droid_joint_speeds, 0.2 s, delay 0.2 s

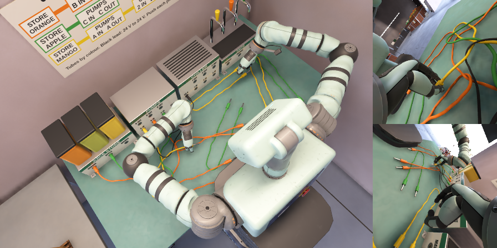R joints 43 86 -28 107 144 -83 -41, 445 -304 147, 12 1 -99, 1 100 1, 13, tips 15 22 91, 14 57 92, 5 37 62. L joints 85 37 -79 98 158 -131 -79, 371 98 45, 0 0 -100, 89 -46 0, 9, tips 13 -27 105, 17 -49 105, 3 -49 106. Torso joints 212. Base. Camera 46 238 1104, 36 -17 -92, -64 -76 -10

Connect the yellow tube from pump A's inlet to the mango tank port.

[0.00, 0.02, 0.01, 0.00, 0.02, 0.00, 0.00, 0.84, 0.000, 0.000, 0.000, 0.000, 0.000, 0.000, 0.000, 0.000, 0.000, 0.11, 0.35, -0.06, -0.05, 0.09, 0.34, -0.04, 1.00, 0.000, 0.000, 0.000, 0.000, 0.000, 0.000, 0.000, 0.000, 0.000, -0.005, 0.000, 0.000, 0.00]
